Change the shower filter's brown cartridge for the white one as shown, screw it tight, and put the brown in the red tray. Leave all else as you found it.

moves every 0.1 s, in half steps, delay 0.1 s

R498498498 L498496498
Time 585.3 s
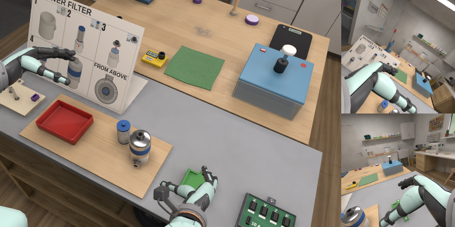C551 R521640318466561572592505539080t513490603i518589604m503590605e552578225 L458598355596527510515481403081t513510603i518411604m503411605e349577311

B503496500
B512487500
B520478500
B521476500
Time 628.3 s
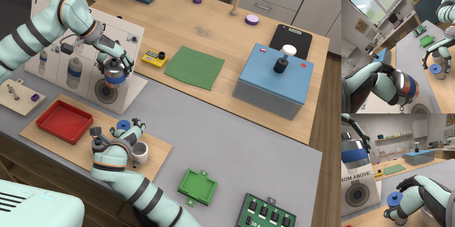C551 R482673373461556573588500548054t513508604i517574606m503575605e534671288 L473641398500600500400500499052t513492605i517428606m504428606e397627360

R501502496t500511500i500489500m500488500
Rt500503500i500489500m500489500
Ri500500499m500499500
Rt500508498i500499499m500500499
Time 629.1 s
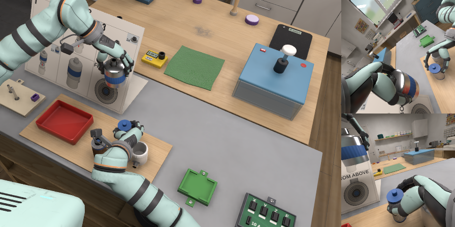C551 R482673373461556573588500548036t513517604i518565605m503566605e534672287 L473641398500600500400500499052t513492605i517428606m504428606e397627360

R501436494e495480515
R506422489e496476518
R523430468500496500500e514490501
R542448448500494500500e535508481
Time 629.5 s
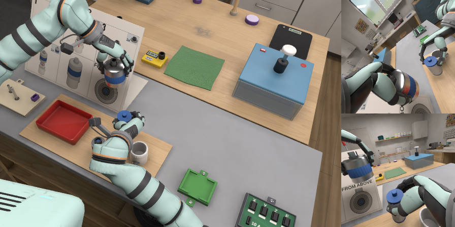C551 R484658370459556572587500549035t513517604i518564605m503565606e535669289 L473641398500600500400500499052t513492605i517428606m504428606e397626360

R551474435500492500500e541526464
R551494435500492500500e531544452
R537508455e510546453
R517516477500498498500e497536467
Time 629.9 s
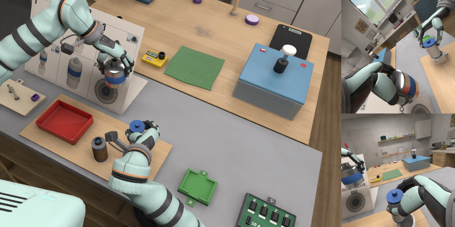C551 R493655358456556570585500553035t513517604i518564605m503565606e540675282 L473641398500600500400500499052t513492605i517428606m504428606e397627360

R505512489e498520481 L498496498
R501504496500500500500
hold
hold
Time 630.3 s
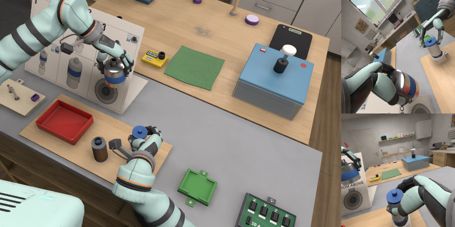C551 R494658357456556570584500554035t513517604i518564605m503565606e540680277 L473641398500600500400500499052t513492605i517428606m504428606e397626360

R499504494498500498500
R497514493495500497500
R499524496
R501532496
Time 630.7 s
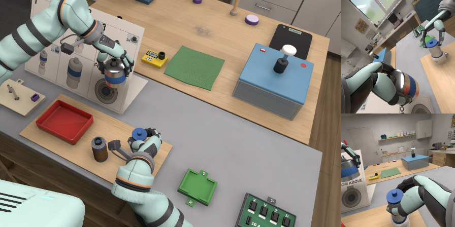C551 R494661356456559568584500554035t513517604i518564605m503565606e539680277 L473641398500600500400500499052t513492605i517428606m504428606e397626360

R503540497500500498500
R501544496e518506482
R501534496500500500500e512508484
R501522496e501512486
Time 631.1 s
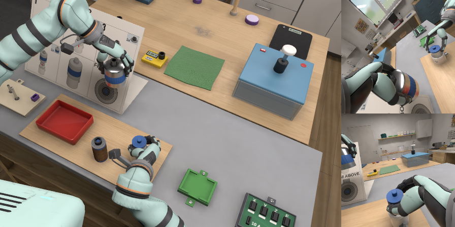C551 R494670356457559568584499554035t513517604i518564605m503565606e542683273 L473641398500600500400500499052t513492605i517428606m504428606e397626360

R501510496
hold
hold
R500496498
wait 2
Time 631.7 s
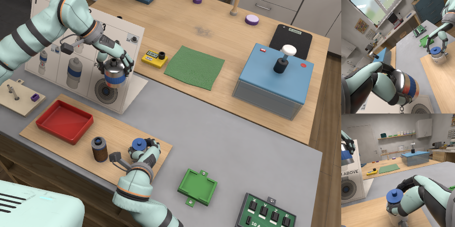C551 R494672356457559568584499554035t513516605i518564605m503565606e541684271 L473641398500600500400500499052t513492605i517428606m504428606e397627360

hold
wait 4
Ri499493499m501495498
R501498496500504500500t500506499i500497500m500497499
R501500496500508500500t500499500i501500500m499500500
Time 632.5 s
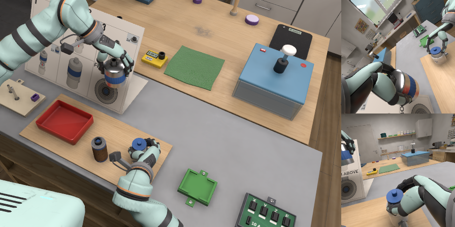C551 R494672356458559569585499553036t513516605i518565605m504565605e541685271 L473641398500600500400500499052t513492605i517428606m504428606e397627360

Ri500501500m500501500
R498494498t500499500i500502500m500502500
R500480498t500499500i500502500m500503500
R500462498t500497500i500503500m500504500
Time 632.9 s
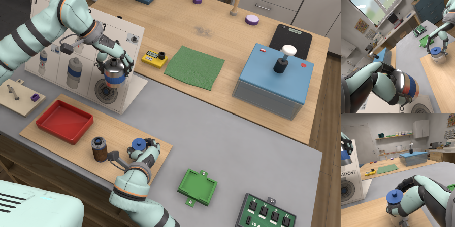C551 R494671356459559570586499551040t513514605i518566605m503567605e539685272 L473641398500600500400500499052t513492605i517428606m504428606e397627360

R493446496t500490500i500508500m500508500e480488526
R478442497t500486500i500513500m500512500e466486534
R446462496502502500500t500483500i500516500m500515500e444492533
R415486496t500487500i500509500e430496528
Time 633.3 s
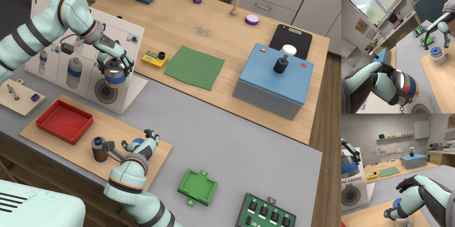C551 R488661356460559570586500550067t513500605i518580606m503580606e530683278 L473641398500600500400500499052t513492605i517428606m504428606e397627360

R405496496502502502500i500505499e438488529
R411496497e459472536
R431498495e477468532
R456498496e487474524
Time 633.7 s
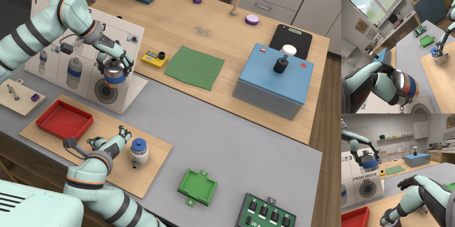C551 R470661356460558571587500549079t513494604i518585605m503586605e520680284 L473641398500600500400500499052t513492605i517428606m504428606e397627360

R478498497e495486513
Re501494506
R501496496502500500500
hold
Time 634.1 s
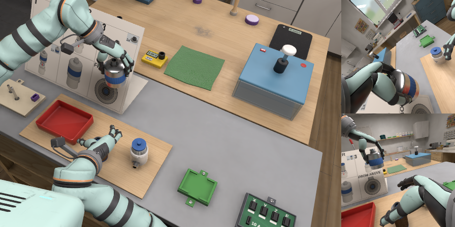C551 R466661356460558571587500549079t513493604i518585605m503586605e518677287 L473641398500600500400500499052t513492605i517428606m504428606e397627360

R501496496500500500500
hold
hold
Rt500499500i499501500m500495500
Rt500498500i497502500m500476495
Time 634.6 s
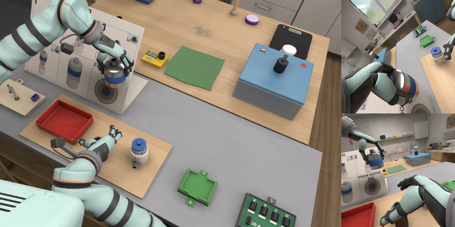C551 R466661356460558571587500549079t513493604i518586605m503585605e518677287 L473641398500600500400500499052t513492605i517428606m504428606e397627360

Rt500497499i496503499m501457477
Rt500497499i496502499m502460463 Lt503466492m500513498
Rm502477467
hold
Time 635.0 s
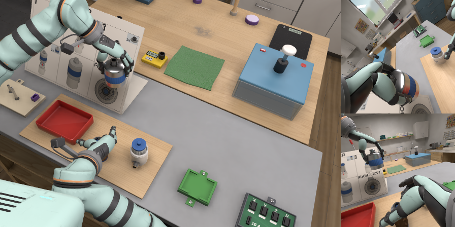C551 R466661356460558571587500549061t512490603i513589604m505538572e518677287 L473641398500600500400500499052t514493605i517428606m503428606e397627360

Rm500498494
Rm500499495
hold
hold
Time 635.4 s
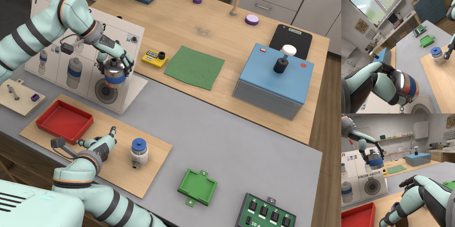C551 R466661356460558571587500549060t512490603i513589604m505536564e518677287 L473641398500600500400500499052t514493605i517428606m503428606e397627360

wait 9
Lt501466492
hold
hold
hold
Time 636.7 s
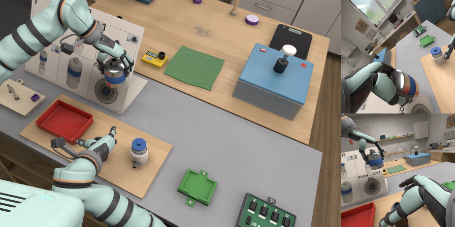C551 R466661356460558571587500549060t512490603i513589604m505536562e518677287 L473641398500600500400500499052t513492605i517428606m503428606e397627360

hold
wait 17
R501510496t500504501i499496501e516494503
R501522496t500511501i499489501e522494501
R502526498t500516501i500484501
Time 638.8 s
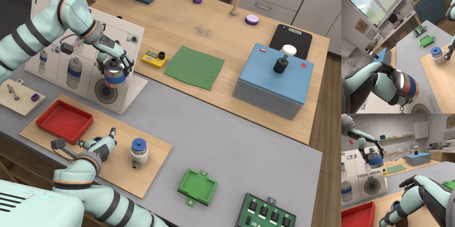C551 R466664356460558571587500549053t513494604i512584605m505536562e520677287 L473641398500600500400500499052t513492605i517428606m503428606e397626360

R502528498t500513500i500487500e508512490
R501520496t500511500i500488500e501516488
R501510496t500512500i500487500e498512491 Lt500466492i500522497
Rt500513500i500487500
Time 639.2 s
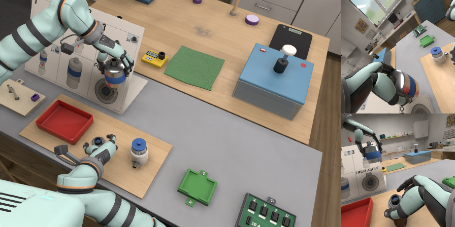C551 R466668356460558571587500549031t513508604i512568605m505536562e521679285 L473641398500600500400500499052t513492605i517428606m503428606e397627360

Rt500511500i500488500
Rt500509500i501488500
Rt500510500i501490500
Rt500508500i500498500
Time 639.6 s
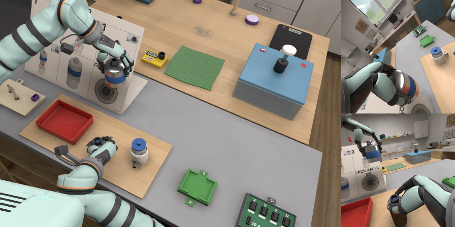C551 R466669356460558571587500549013t513520605i513555606m505536562e521680284 L473641398500600500400500499052t511492604i518428606m503427606e397627360

Rt500503499i501495498 Lt504466492
Rt500507497i501491496m500500498
Rt500509497i501487496m500500497
Rt500510497
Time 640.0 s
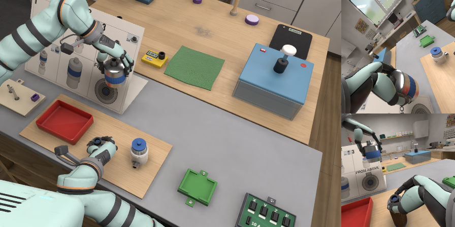C551 R466669356460558571587500549012t513520605i513555605m505536561e521680284 L473641398500600500400500499052t512492605i518428606m503427606e397627360

Rt500505499i501495499m500500497
Rt500499500i500501501m500500497
hold
Rt500501500i500499500m500500498
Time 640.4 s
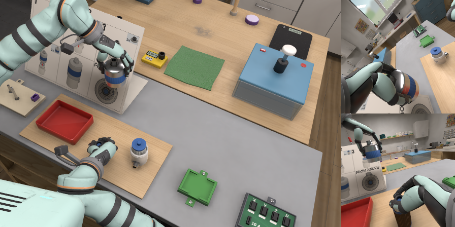C551 R466669356460558571587500549002t513526603i514547604m505536557e521680284 L473641398500600500400500499052t512492605i518428606m503427606e397627360

Rt500503500i500498500m500501498
Rt500504499i500497499
Rt500504499i500497499m500500498 Lt504466492
Rt500501500i500501500m500499500
R501498496t499493501i499510502m500500502
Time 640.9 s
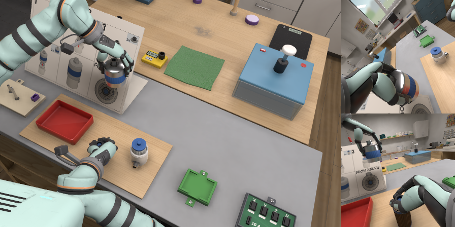C551 R466669356460558571587500549000t514529603i514544603m505537555e521680284 L473641398500600500400500499052t512492605i518428606m503427606e397627360

Rt499487501i499518502m500500506
Rt499487502i498518502m500500506
Rt500490501i499516501
Rt500496500i499511500
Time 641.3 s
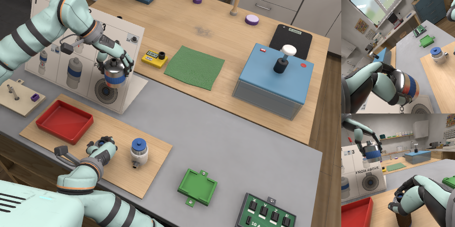C551 R466669356460557571587500549015t513519604i514557605m505536560e521680284 L473641398500600500400500499052t513492605i518428606m503427606e397627360

Ri499508500m500500502
Ri499500500m500500501
R502496492i500497500
R505496487i500496500
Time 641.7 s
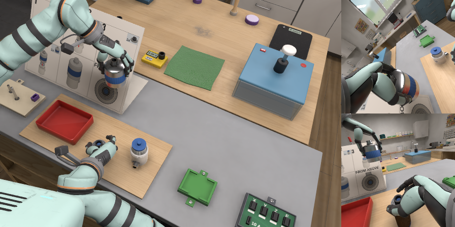C551 R466669356460558571587500549024t513516604i512568605m505536562e521680284 L473641398500600500400500499052t513492605i518428606m503427606e397627360

R508496483
R510496482e501514484
R507498485i500499500e499512487
R504498493
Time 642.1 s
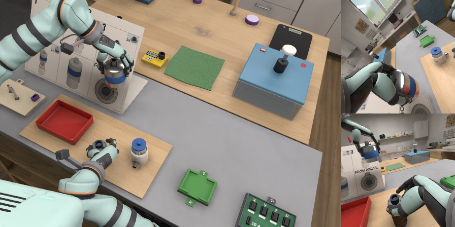C551 R468669353460558571587500549022t513515604i513564605m505536562e521683281 L473641398500600500400500499052t513492605i518428606m503427606e397626360

hold
hold
R498494500i500499500
R496492501t500506500i500493500
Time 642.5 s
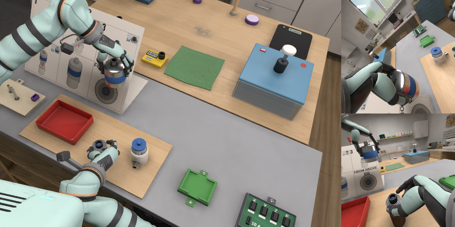C551 R468669353460558571587500549022t513515604i513564605m505536562e521683281 L473641398500600500400500499052t513492605i518428606m503427606e397627360

Rt500511500i500488500
Rt500506500i500493500
Rt500504499i501495499m500500499
Rt500508498i501492497m500500497
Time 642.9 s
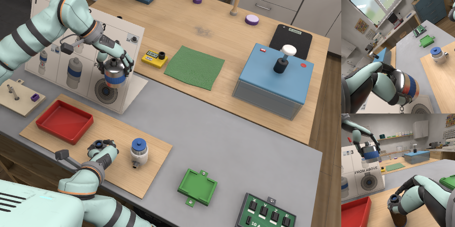C551 R467668353460558571587500549013t513521605i512557606m505536562e520682282 L473641398500600500400500499052t513492605i518428606m503427606e397627360

hold
Rm500500497
Ri501493498
Rt500505499i501496499
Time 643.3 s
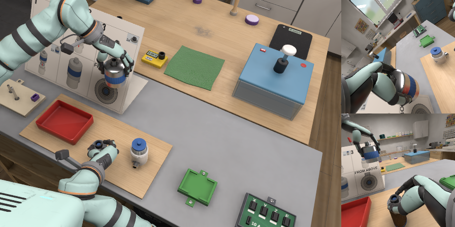C551 R467668353460558571587500549014t513520604i512557605m505536559e520682282 L473641398500600500400500499052t513492605i518428606m503427606e397627360

Rt500500499i500501500m500500502
Rt500497500i500505500m500500502
Rt500496500
Rm500500502
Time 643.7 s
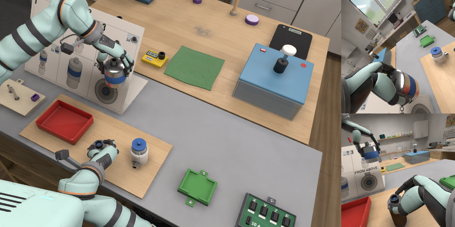C551 R467668353460558571587500549015t513520604i513558605m505536560e520682282 L473641398500600500400500499052t513492605i518428606m503427606e397627360

Rm500500502 Lt504466492i498522496m501513497
R501494496
R501492496e507492508
R501492496e508490508
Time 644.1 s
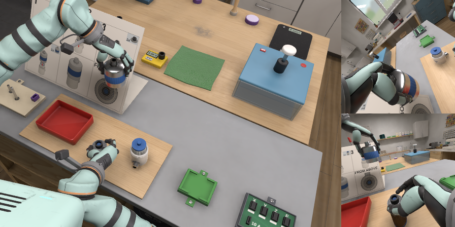C551 R467668353460558571587500549020t513517604i513562605m505536562e520683282 L473641398500600500400500499052t515493605i517428605m504428605e397627360

hold
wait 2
Rt500505500i500496500 Lt500466492m501512498
Rt500511500i500490500
Rt500503500i500498500
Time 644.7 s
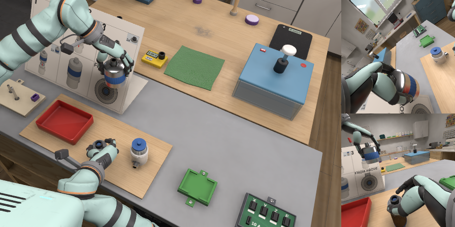C551 R467668353460558571587500549019t513517604i513561605m505536562e520681283 L473641398500600500400500499052t515493605i517428605m504428605e397627360

Rt501506499i501494499m500500498
Rt500502500i500497500m500500501
Rm500500501
Rt500499500i500501500
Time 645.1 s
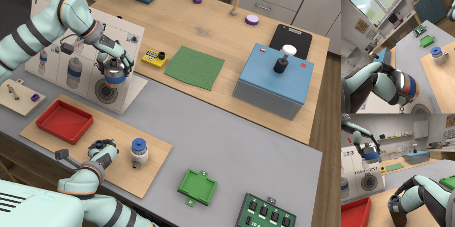C551 R467668353460558571587500549008t513524604i513555605m505536561e520681283 L473641398500600500400500499052t515493605i517428605m504428605e397626360

Rt500503499i500497499m500500499
Rt501506498i501494498m500500497
hold
Rt500507499i501494499m500500497 Lt500466492
Rt500506499m500500497
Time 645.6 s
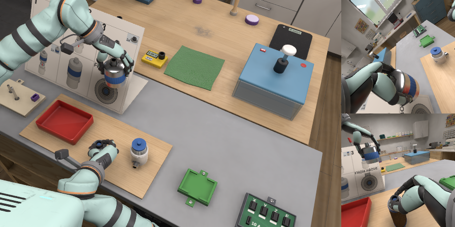C551 R467668353460558571587500549007t513525604i513554605m506536560e520681283 L473641398500600500400500499052t514493605i517428605m504428605e397627360

hold
Rt501507498i501493498m500500497
Ri501492498
R501494496
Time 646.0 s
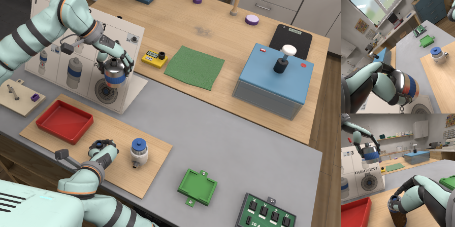C551 R467668353460558571587500549006t513526604i513554605m506537556e520681283 L473641398500600500400500499052t513493605i517428605m504428605e397626360

R501488496m500500498e504490509
R501478496e503488513
R502472498e499486514
R504470499m500501499e501484513
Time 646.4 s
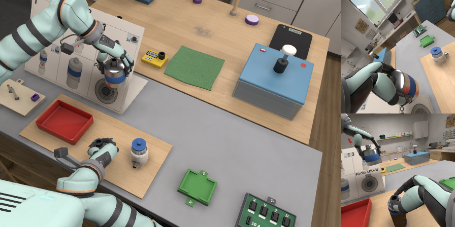C551 R467665353460558571587500549006t513526604i513553605m506537554e521680284 L473641398500600500400500499052t513493605i517428605m504428605e397627360

R511468496e504486509
R529474498e515498499
R554488504
R571496505
